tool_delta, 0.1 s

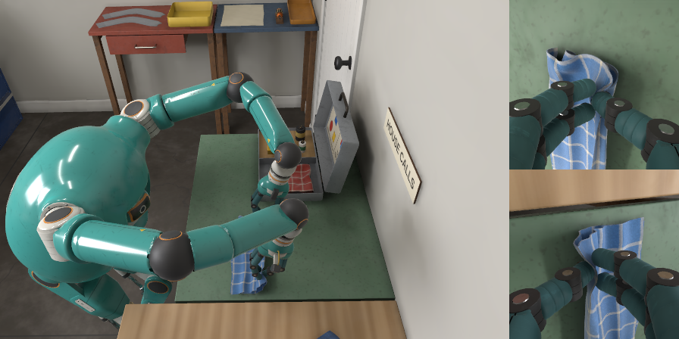R -1 950 676, -31 95 0, -95 -31 2, 0, tips 0 -8 146, 12 6 147, -12 8 147. L 0 952 894, -32 95 1, 95 32 0, 0, tips 0 7 146, 12 -7 147, -12 -6 147. Base. Camera 1014, -1 66 75, 100 2 0

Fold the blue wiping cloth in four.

R500466517490500501500t500511495i500492497m500492496 L500532518510500500500t500490496i500508497m500508497 B500500500
